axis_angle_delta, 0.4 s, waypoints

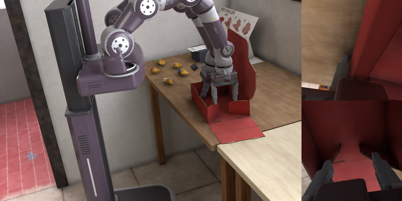R 463 -99 84, 0 1 -100, 100 6 0, 76. L 412 124 21, -32 5 -95, 7 -99 -8, 17. Base. Camera 122 -1425 754, 2 90 -43, 99 -8 -11

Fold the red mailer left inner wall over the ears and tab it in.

right position: -0.1 0.1 -0.5; rotation: 0.13 0.99 0.05 0.5; gripper: 7.6
left position: -0.6 0.0 -1.2; rotation: 0.14 0.98 0.14 3.4; gripper: 0.7
base: 0.0 0.0 0.0
